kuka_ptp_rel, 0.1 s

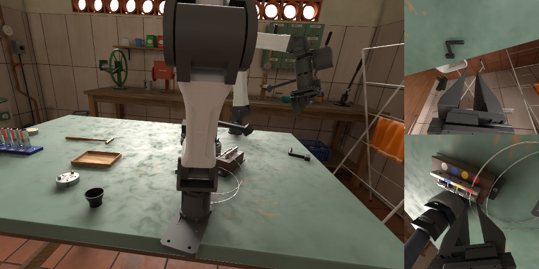R joints 109 -32 148 43 93 -84, 44 -86 48, -6 35 -94, 20 -91 -35, 22. L joints 21 -11 108 65 91 -1, 300 213 147, 29 -10 -95, 37 93 2, 22. Camera 163 -642 301, -26 91 -32, 95 29 6

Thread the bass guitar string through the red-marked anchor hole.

R: GRIP(4.6)
